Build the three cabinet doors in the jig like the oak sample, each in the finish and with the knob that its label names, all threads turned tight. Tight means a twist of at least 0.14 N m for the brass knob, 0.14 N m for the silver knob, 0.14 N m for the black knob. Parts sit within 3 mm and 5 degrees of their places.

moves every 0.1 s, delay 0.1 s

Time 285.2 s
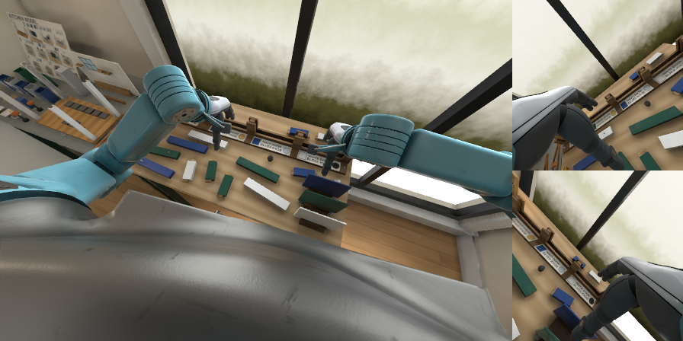C562 R550603316500600500526500597096t515488623i521606624m504606625e613562267 L477598334500600500474500403096t515512623i521394624m504394625e411590294 E515562

hold
E491496
E470487
E448478
E440475
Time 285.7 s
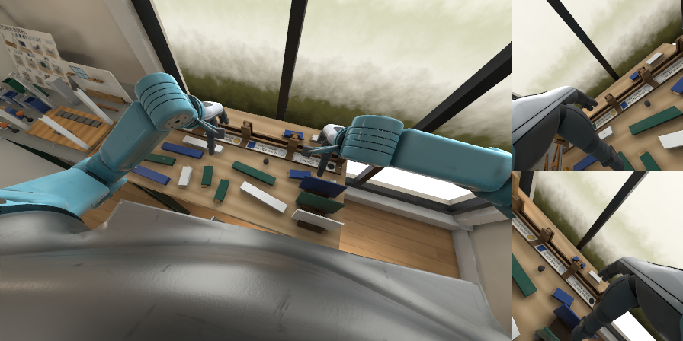C560 R544603319500600500519500598096t515488623i521606624m504606625e610562274 L470599332500600500481500402096t515512623i521394624m504394625e407590288 E511561

E454481
hold
hold
hold
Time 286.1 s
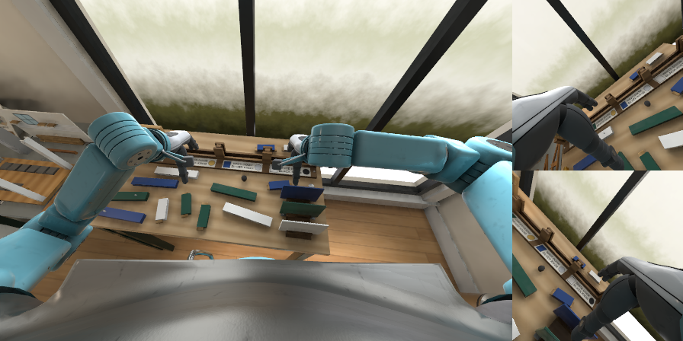C556 R528605325500600500501500600096t515488623i521606624m504606625e601564292 L452600323500600500499500400096t515512623i521394624m504394625e399591268 E500556

hold
hold
hold
hold
hold
Li501500500
Li502500500m501500500
Lm502500500
Li502500500
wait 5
Ri501500500m501500500
Ri502500500
Rm502500500
hold
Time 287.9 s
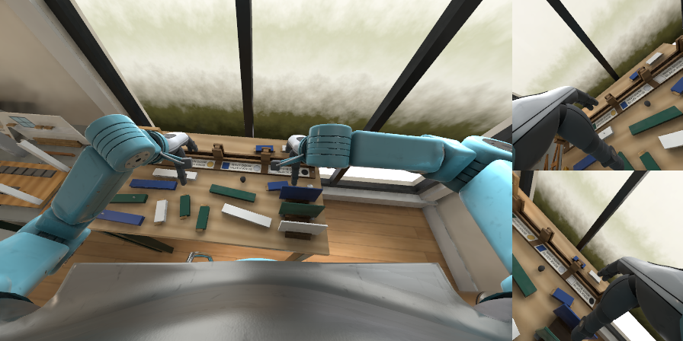C556 R527605325500600500500500600096t515488623i523605624m505606625e600564293 L452600323500600500500500400096t515512623i524395624m506394625e398591267 E500556

hold
Ri501500500
hold
Lt500499500i500504501m500502500
L494499504501502500500t500493501i500510501m500507500
L487498509502504500500t500489501i500514501m500512500
L475497517504508499500t500485501i500512500m500512500
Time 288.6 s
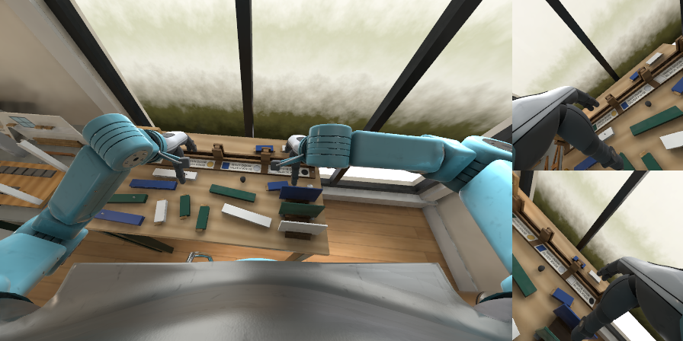C556 R527605325500600500500500600096t515488623i524605624m506606625e600564293 L450600324500600501498501400094t515508624i524402626m506398625e397591267 E500556

L463495524506511498500t500487500i500511500m500512500
L455492529508513498500t500488500i500511500m500512500
L452492532508514498500t500488500i500511500m500512500
L453493532508515499500t500493500i500504500m500510500
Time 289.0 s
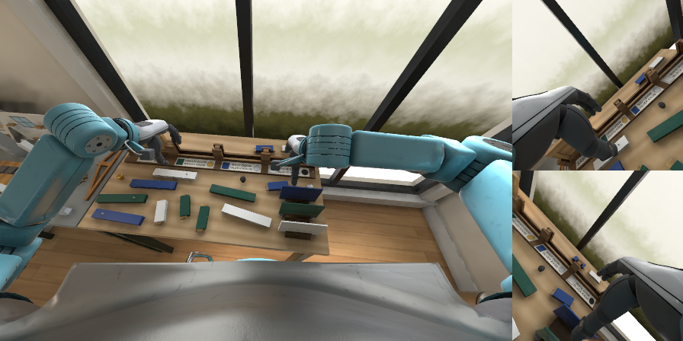C556 R527605325500600500500500600096t515488623i524605624m506606625e600564293 L435598335503600509482510402063t515492624i524416626m506413625e386584259 E500556

L455493530508514499500t500495500i500504500m500505500
L464494524507511499500t500501500i500501500m501500500
L475495516505507499500t500494499i500505499m500503499
L488497508t499500500i500501500m500501500
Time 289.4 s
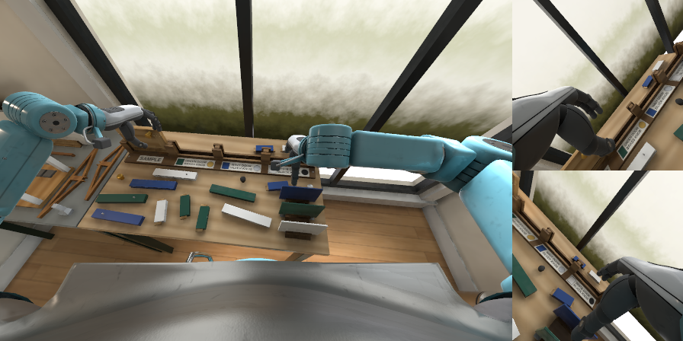C556 R527605325500600500500500600096t515488623i524605624m506606625e600564293 L418595346507598518465519408052t515487624i524421626m506419625e378576254 E500556

L496499503501501500500t500495500i500503500m500503500
Lt500500501i500499500m500500501
Li500499500
Lt500501500
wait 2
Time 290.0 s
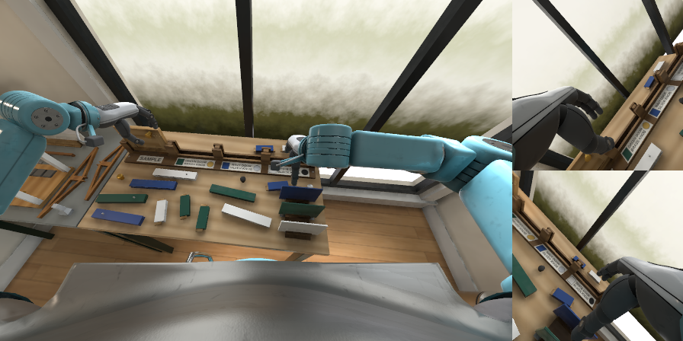C556 R527605325500600500500500600096t515488623i524605624m506606625e600564293 L416594348508598519463521409048t515484625i524422625m506421626e377575254 E500556

hold
R500499501499499500500
R500498503498497501500e502505496
R500497505498496502500e503510493
R501496507498495503500e504513491
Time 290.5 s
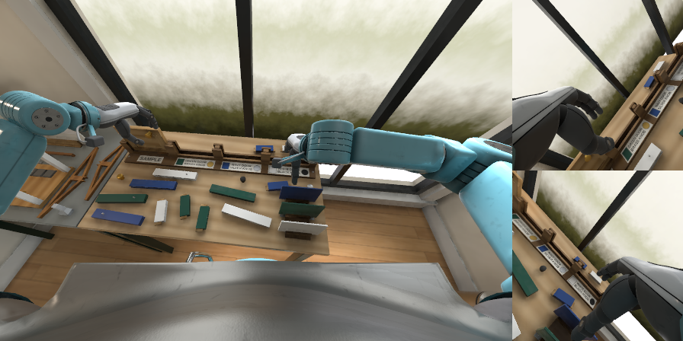C556 R527604326499600498497502600096t515488623i524605624m506606625e601564292 L416594348508598519463521409048t515485624i524422625m506421626e377575254 E500556

R502494509498494503500e504514490
R506494511497493503500e505516488
R510493514498492504500e506517485
R515493516499491505500e508518482
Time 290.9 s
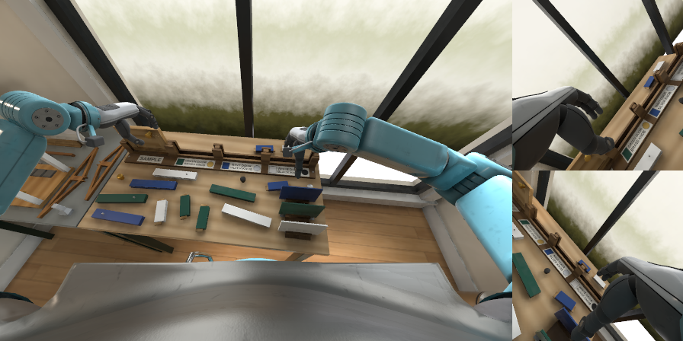C556 R529602329495600494488505599096t515488623i524605624m506606625e602570288 L416594348508598519463521409048t515485624i524422625m506421626e377575254 E500556

R521492517500491505500e508518480
R527493518502492504500e509517478
R533493519504492504500e509516476
R540494518505493503500e509515475
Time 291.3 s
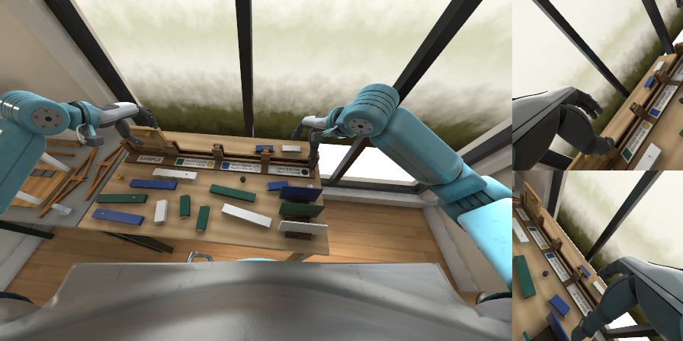C556 R538598337489599494475503597096t515488623i524605624m506606625e605577280 L416594348508598519463521409048t515485624i524422625m506421626e377575254 E500556

R545495517507494502500e509514475
R548496515508495501500e509512475
R550496512508496500500e509510475
R551496509509498498500e508508476
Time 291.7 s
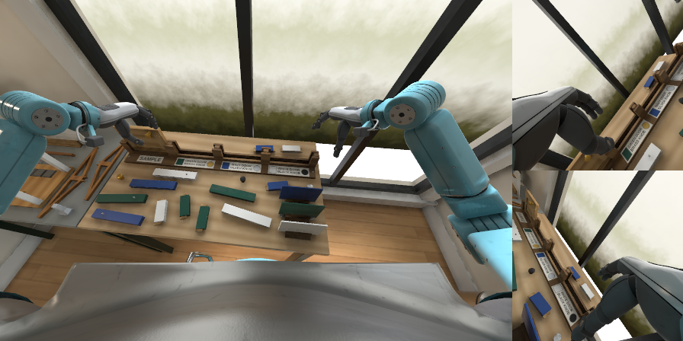C556 R557596344486599503467493594096t515488623i524605624m506606625e609583269 L416594348508598519463521409048t515485624i524422625m506421626e377575254 E500556

R549497507509499497500e507506478
R545498504508499497500e507504481
R539498502507499497500e505503484
R532498501505500496500e504502487
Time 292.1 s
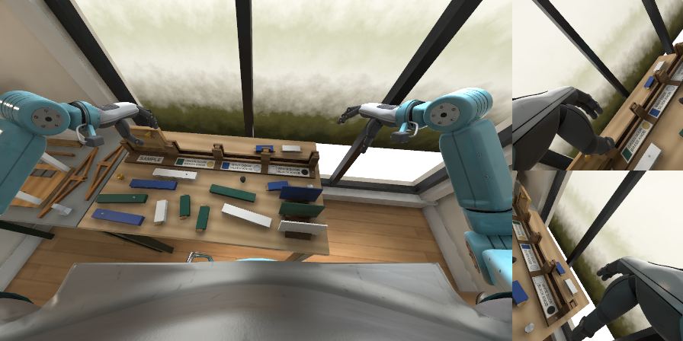C556 R577595347489598514464483592096t515488623i524605624m506606625e613586260 L416594348508598519463521409048t515485624i524422625m506421626e377575254 E500556

R524498500504500497500e503500491
R515499499502500498500e502500494
R506500500501500499500
R501500500
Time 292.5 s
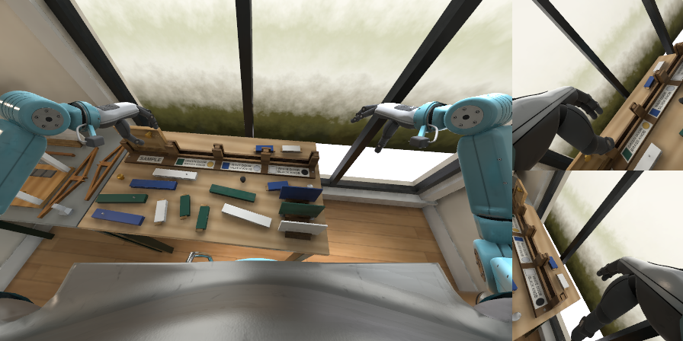C556 R586594347492598519464479591096t515488623i524605624m506606625e614587256 L416594348508598519463521409048t515485624i524422625m506421626e377575254 E500556

hold
hold
R500501500 L500501500
R500506501e506501499 L500507500e499505501
R500515501e511505498 L500515500e497511501
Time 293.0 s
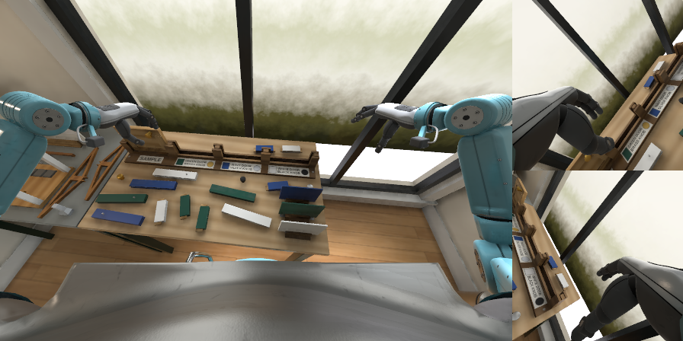C556 R586595347492598519464479591096t515488623i524605624m506606625e614586255 L416595348508598519463521409048t515485624i524422625m506421626e377575254 E500556

R500523500e512511497 L501523500e495515500
R500527500e510514496 L500526501e495517500
R500528500e509514496 L500528501e496518499
R500525500e508513497 L500525500e496517500
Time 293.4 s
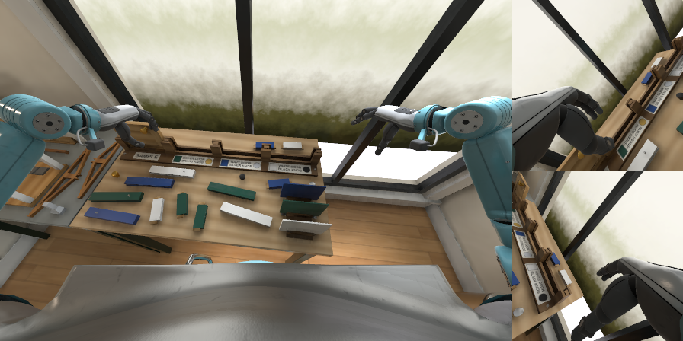C556 R586596345492598519464479591096t515488623i524605624m506606625e618581252 L416596346508598519463521409048t515485624i524422625m506421626e376572252 E500556

R500522500e508512498 L500522500e496515500
R500516500e509510499 L500516499e495513501
R500508499e509504500 L500508499e495508501
Re506499500 Le497501501
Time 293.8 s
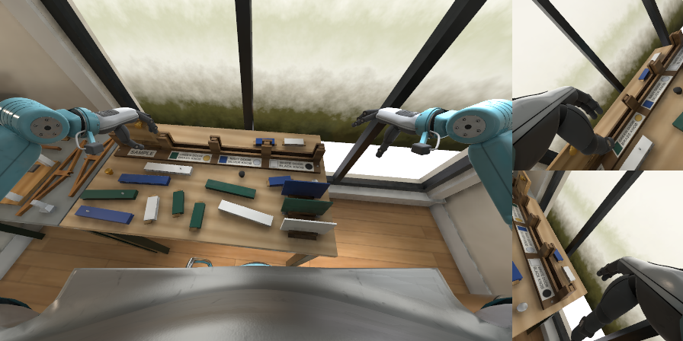C556 R586595343492598519464479591096t515488623i524605624m506606625e622578249 L416595344508598519463521409048t515485624i524422625m506421626e374570249 E500556

hold
hold
hold
hold
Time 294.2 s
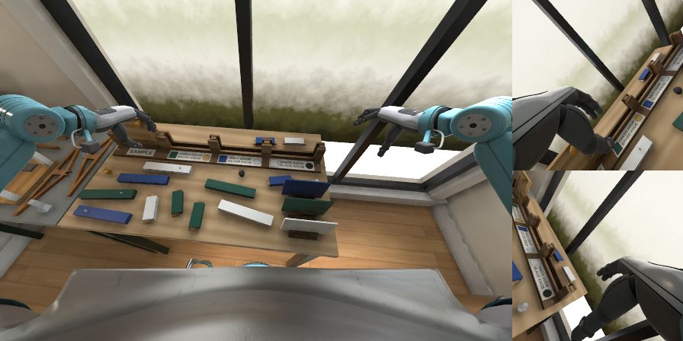C556 R586594343492598519464479591096t515488623i524605624m506606625e624576249 L416594344508598519463521409048t515485624i524422625m506421626e373569249 E500556

R500495500t500503501i500493501m500496500 L506506497499500499500
R500488500t500509501i500487501m500491500 L514512493498500498500
R500479501t500511501i500486501m500488500 L526521487496500496500
R500473501t500512500i500488500m500488500 L535529482494500494500
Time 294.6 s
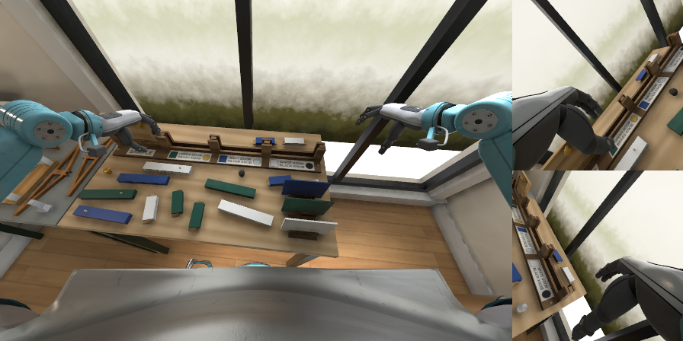C556 R586591343492598519464479591090t515493624i524596626m506601625e624575250 L420598342510598518464520409048t515485624i524422625m506421626e374570249 E500556

R500476500t500511500i500489500m500488500 L541534479493500493500
R501483500t500512500i500489500m500488500 L543536477493500493500
R500492500t500513500i500496500m500488500 L544536477493500493500
Rt500505500i500495500m500495500 L544535478492500493500
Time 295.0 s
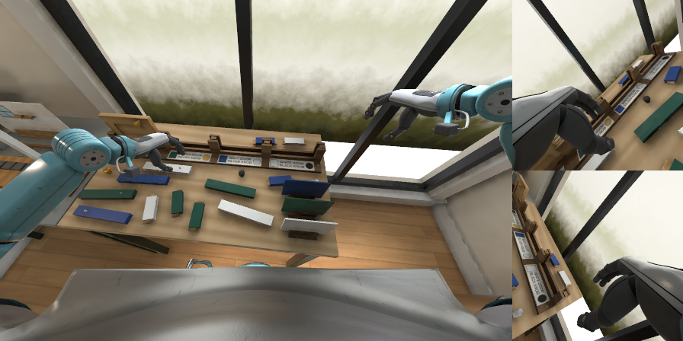C556 R586582343492598519464479591061t515507624i524582626m506586625e625572253 L438612332519598508465514407048t515485624i524422625m506421626e379580247 E500556

R500500500t500504500m500495500 L544536478492500493500
Rt500499500i500500499m501500500 L544536477493500493500
Rt500510499i500496499m500494499 L544536477493500493500
Rt500501500i500499500m500498500 L543536477493500493500
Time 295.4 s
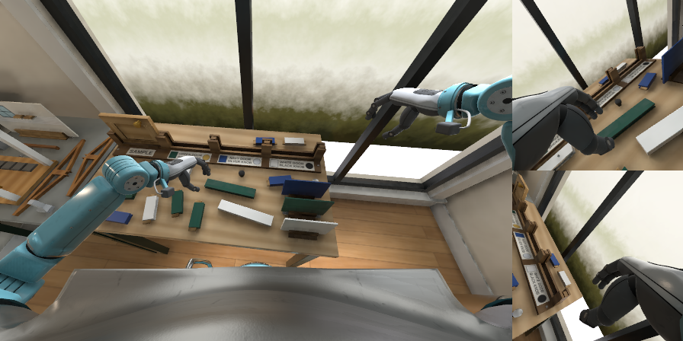C556 R586582343492598519464479591053t515512624i524580625m506580625e625571253 L457627322529596497467507406048t515485624i524422625m506421626e388591245 E500556

Rt500507499i500496500m500496499 L542535478493500493500
Rt500498500i500500501m500501500 L539533480493500494500
L529525485495500496500
L519516490497500497500
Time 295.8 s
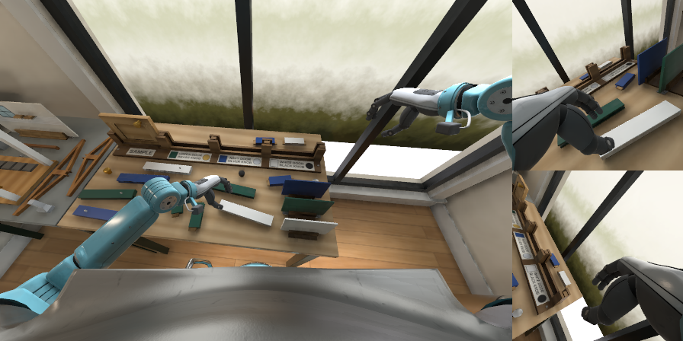C556 R586582343492598519464479591045t515517624i524577625m506577625e625571253 L474641313538592487467501406048t515485624i524422625m506421626e400601241 E500556

L509507495
hold
hold
hold
L500505500
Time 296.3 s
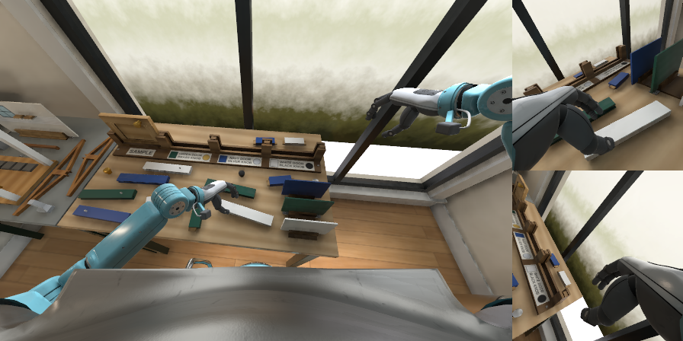C556 R586582343492598519464479591048t515515624i524578626m506578625e625571253 L477644311540591486467500406048t515485624i524422625m506421626e403603240 E500556

L500511500500499500500
L500517500
L500520500
L500520500
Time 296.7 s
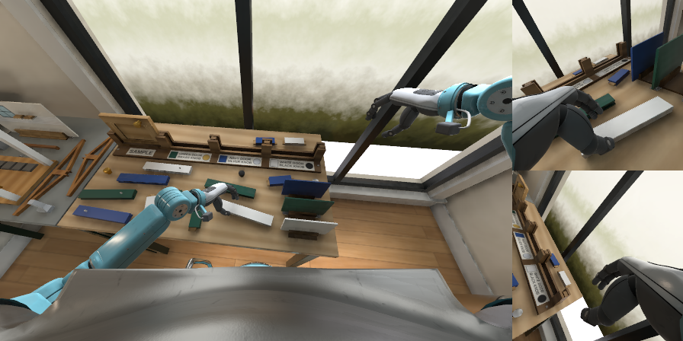C556 R586582343492598519464479591048t515515624i524578626m506578625e625571253 L478649311540591486468500405048t515485624i524422625m506421626e404604239 E500556

L500517500t500497500i500503500m500504499
L500513500t500495500i500505500m500506499
L500508500t500495500i500505500
L500504500t500495500i500505500m500505500
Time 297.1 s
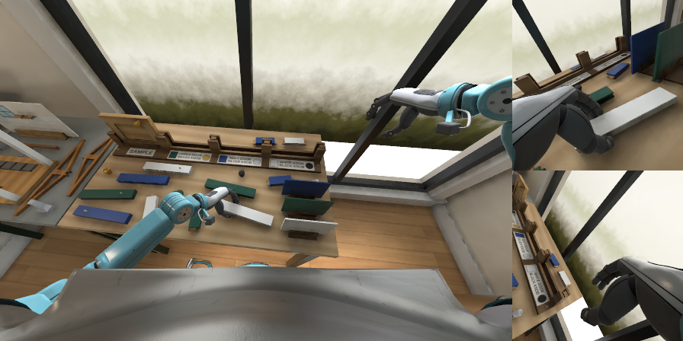C556 R586582343492598519464479591048t515515624i524578626m506578625e625571253 L478656311540591486468500405042t515482624i524425625m506425625e405605238 E500556

L500502500500500500500t500496500i500505500m500504500
Lt500496500i500505500m500504501
L499502499t500501500i500501500m500504501
Lm500504501
Li500499500m500505500
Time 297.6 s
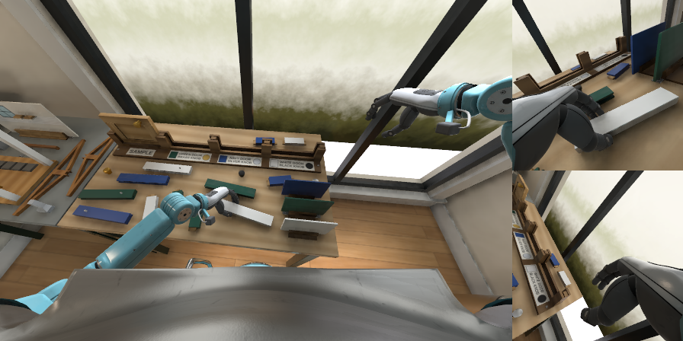C556 R586582343492598519464479591048t515515624i524578626m506578625e625571253 L478656312540591487468501405036t515480625i524429626m507429626e406605238 E500556

Lm500506500
L500502498499500500500t500498500i500501500m500501500
L500497498t501482496i499509498m499507497
L500490498t503467490i498517496m499514494
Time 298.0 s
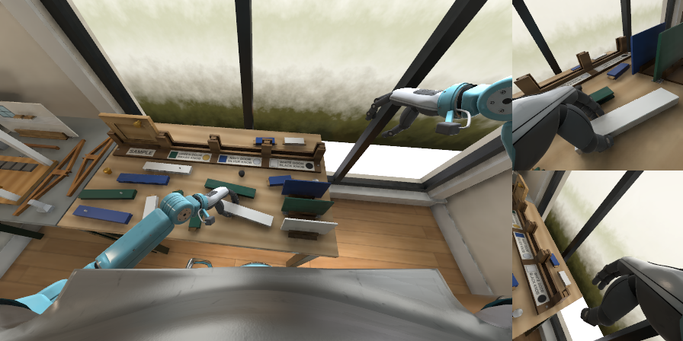C556 R586582343492598519464479591048t515515624i524578626m506578625e625571253 L478655312540591487468501405036t515481625i524429626m507431626e406605238 E500556

L500478500t504463486i498518494m499517492
L500471501t503471491i498515496m499514495
L500474501t503470490i498516495m499514494
L499482500t503466487i498518494m499516493
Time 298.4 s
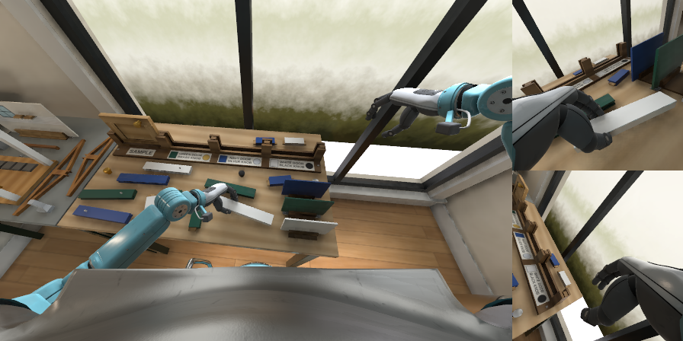C556 R586582343492598519464479591048t515515624i524578626m506578625e625571253 L478647311540591487468500405031t515477624i524430625m507432625e404604238 E500556

L500491500t504462485i498520494m499518493
L500497500t504460484i498521493m499519492
hold
hold
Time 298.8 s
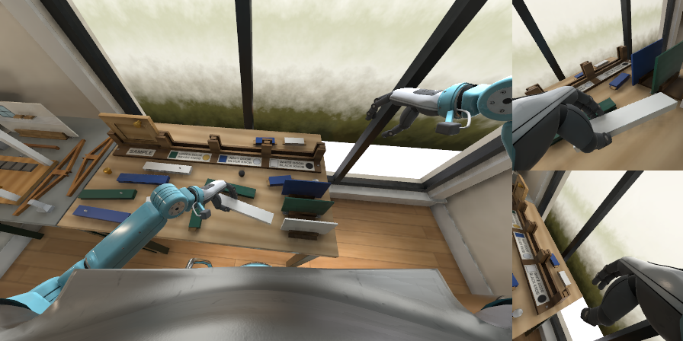C556 R586582343492598519464479591048t515515624i524578626m506578625e625571253 L477643311540591487468500405031t514477624i524431625m507432625e403604239 E500556

hold
R492500503496502503500t500505500i500494499m500496500 L501493504502501501500
R482500507491504507500 L502484510504503502500
R469500512483507512500m500496500 L503471519507506504500t507460483
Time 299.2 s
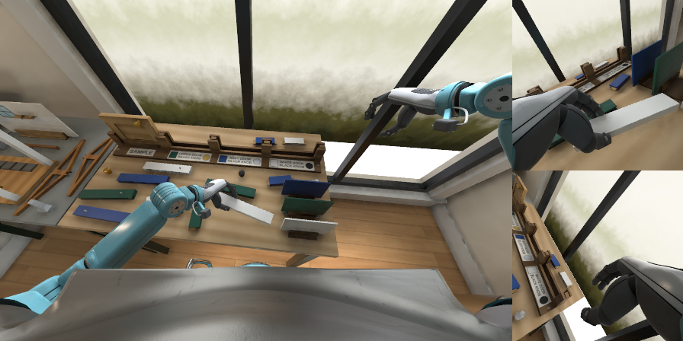C556 R584582344489598516466482592044t515517624i524575625m506577625e625572255 L478641313539591488467502406031t514477624i525431625m507432625e403604240 E500556

R457501516476510516500t500504500i500498500m500496500 L504460527510508506500
R448500518472511519500t500504500m500499500 L504453531512509507500
R444501518471511521500t501517497i499492499m500493498 L504451532512509507500
R444502518470512521500t500499500i500501500m500500501 L504450532513509507500
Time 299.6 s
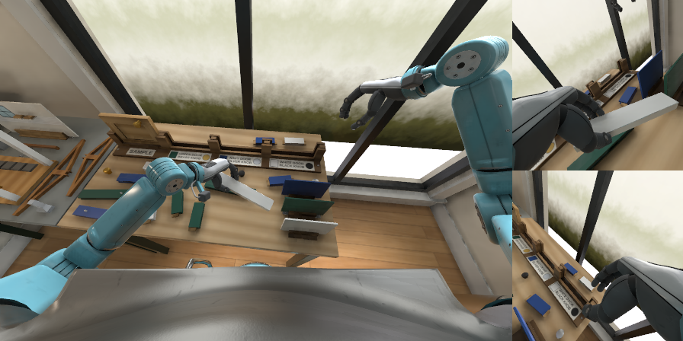C556 R564582349466593484481509598035t515522624i524572625m506573625e613573274 L479625324530595498456512411031t514477624i525431625m507432625e404601252 E500556

R444503517470512521500t501511498i499494499m500493499 L505450532513509506500
R443503517470512521500t499493502i500503501m500501502 L504450532513510507500
R443504517470512521500 L504451532513510507500
R444505516470513521500t499493501m500503501 L504451531513509507500
